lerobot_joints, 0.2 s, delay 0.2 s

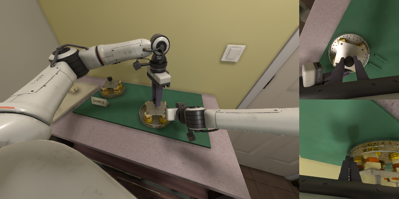R joints 105 1 -121 95 -138 41 -87, 546 148 29, 61 45 -65, -60 80 0, 3. L joints 99 43 -87 93 -83 98 -165, 491 219 104, 0 0 -100, 58 81 0, 30. Torso joints 366. Base. Head 32 39. Camera 143 45 432, 66 41 -63, 52 -85 0
{"right_j1.pos": 105.0, "right_j2.pos": 0.7, "right_j3.pos": -120.9, "right_j4.pos": 95.1, "right_j5.pos": -138.3, "right_j6.pos": 40.9, "right_j7.pos": -87.0, "right_grip.pos": 2, "left_j1.pos": 99.2, "left_j2.pos": 42.6, "left_j3.pos": -87.4, "left_j4.pos": 92.8, "left_j5.pos": -82.8, "left_j6.pos": 98.4, "left_j7.pos": -164.6, "left_grip.pos": 23, "t1.pos": 366.1, "forward.pos": 0.0, "left.pos": 0.0, "turn_left.pos": 0.0, "pan.pos": 31.5, "tilt.pos": 39.1}

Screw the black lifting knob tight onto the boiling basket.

{"right_j1.pos": 105.1, "right_j2.pos": 1.2, "right_j3.pos": -121.0, "right_j4.pos": 95.5, "right_j5.pos": -138.5, "right_j6.pos": 40.2, "right_j7.pos": -87.3, "right_grip.pos": 0, "left_j1.pos": 99.2, "left_j2.pos": 42.5, "left_j3.pos": -87.5, "left_j4.pos": 92.6, "left_j5.pos": -82.8, "left_j6.pos": 98.4, "left_j7.pos": -163.3, "left_grip.pos": 32, "t1.pos": 366.1, "forward.pos": 0.0, "left.pos": 0.0, "turn_left.pos": 0.0, "pan.pos": 31.5, "tilt.pos": 39.1}
